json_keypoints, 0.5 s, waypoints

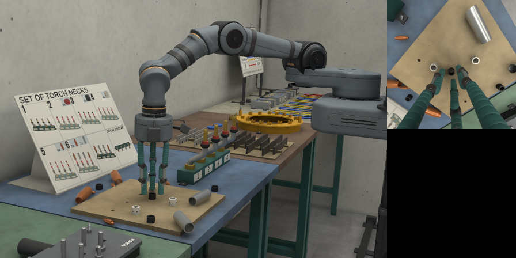R 513 420 32, 1 -1 -100, -100 1 -1, 35. Base. Camera -117 1579 475, 40 -89 -21, -91 -41 3
{"arm": {"points": [512.3, 420.5, 151.8, 540.3, 419.4, 31.9, 485.4, 420.1, 31.6]}, "base": [0.0, 0.0, 0.000]}

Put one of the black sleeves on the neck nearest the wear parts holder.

{"arm": {"points": [512.2, 419.7, 136.6, 540.4, 418.9, 16.8, 485.6, 419.6, 16.4]}}
